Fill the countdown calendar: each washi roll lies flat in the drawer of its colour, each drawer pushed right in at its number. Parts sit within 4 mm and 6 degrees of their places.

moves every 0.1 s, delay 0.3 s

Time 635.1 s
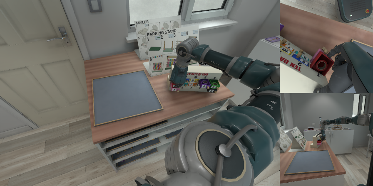C548 R555616383503572570497570428057t514498624i515596625m507544574r490540566l478539560e599557304 E450548

Rt504517501i501493501
hold
R501503500500500499500i500491501
R501504501501500499500t503518501
R501504501502501500500i501490501
R501503501502501500500t503519501
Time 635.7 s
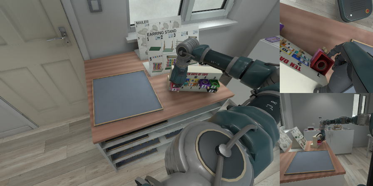C548 R555616383503572570497570428056t514499624i515595625m507544574r490540566l478539560e599557304 E450548

R501503501502500500500i501489502
R500503501t504519501
Rt504519501i501489502
Rt504520501i501490501
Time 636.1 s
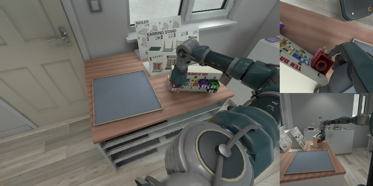C548 R555616383503569572497572431054t514500624i515594625m507544574r490540566l478539560e599557303 E450548

hold
hold
hold
R501504501502501499500t501510501i500495501r500501500
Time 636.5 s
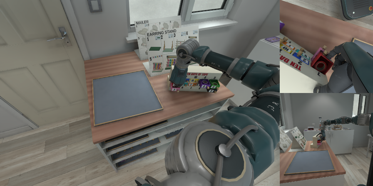C548 R555615384503569573497573431052t515501624i515591626m507544574r490540566l478539560e600557303 E450548

R502504502504501499500t500509500i500493500m500500498r500501498l500500499e502504496
R502504502505501499500t501508500i501493500l500500498
R501503502505500500500m500500498r500500498
Ri501494501l501500498
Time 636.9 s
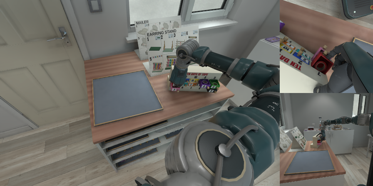C548 R555616384503567574498574433052t515500625i515591626m507544574r490540566l478539560e600557303 E450548

R501502502m500500499r500500499
Rm500500499
Rt503508501m500500499
R500501501r499500499
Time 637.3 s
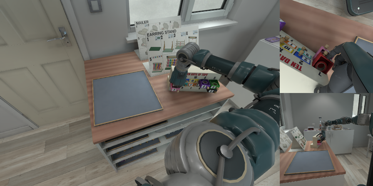C548 R555616384503563577498577437052t514500624i515591625m507544572r490540563l479539557e601559301 E450548

R500500500496501500500m500500499
R500497499492501500500
R499494499490500500500t503509501
R500493499489500500500t503509501i500497500
R500490499489500500500
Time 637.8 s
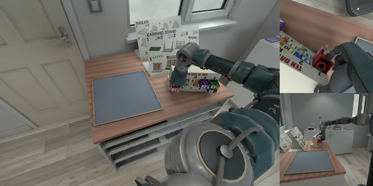C548 R555616384503565576497576435052t514500624i515590626m507544570r490540562l479540557e600559301 E450548

R500489499490500500500t501507500i500497499r500501499l500500499
R499490499494500500500t500506500i500496500m500500499
R499492499497500500500t499497500i500504500m500500504r500499503l500499503
Rl501499503
